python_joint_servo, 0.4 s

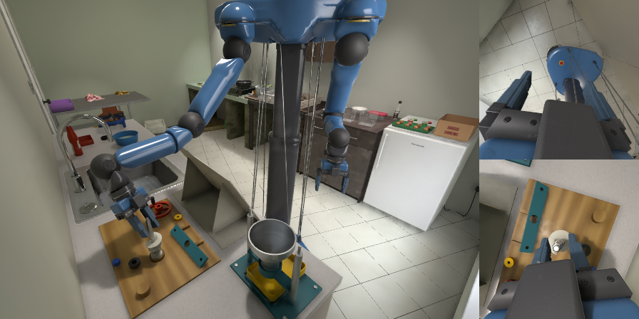R joints 27 43 48 28 -98 -104, 629 -379 130, 9 47 -88, 98 -19 0, 34. L joints -4 -38 136 0 -92 4, 227 205 77, 10 0 -99, 0 -100 0, 94. Torso joints 845. Base. Camera 1078 6 634, -87 -19 -46, -21 98 -2
right.servo_j([0.470, 0.751, 0.832, 0.485, -1.712, -1.809])
right.gripper.move(0.034)
left.servo_j([-0.075, -0.668, 2.379, -0.004, -1.610, 0.075])
left.gripper.move(0.094)
torso.move(0.845)
base.move(0.000, 0.000, 0.000)

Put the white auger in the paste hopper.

right.servo_j([0.466, 0.752, 0.807, 0.483, -1.689, -1.815])
right.gripper.move(0.028)
